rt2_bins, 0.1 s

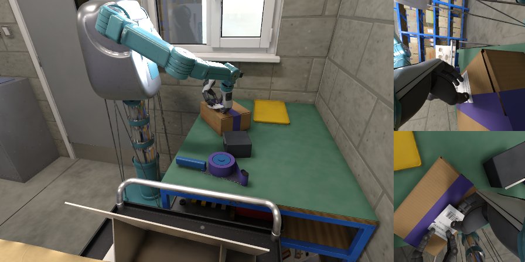R 474 -72 958, -28 77 -57, 20 -53 -82, 22, tips 14 30 124, 21 67 125, 6 66 125. L 442 0 940, 46 -46 -76, 61 78 -10, 31, tips 14 -24 124, 21 -70 125, 4 -70 125. Base. Camera 334 -1145 1409, 0 87 -49, 100 -2 -3

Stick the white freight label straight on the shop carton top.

0 128 128 128 128 128 128 193 128 128 128 128 126 128 128 128 128 128 128 128 128 128 128 163 128 128 128 128 128 128 128 128 128 128 128 128
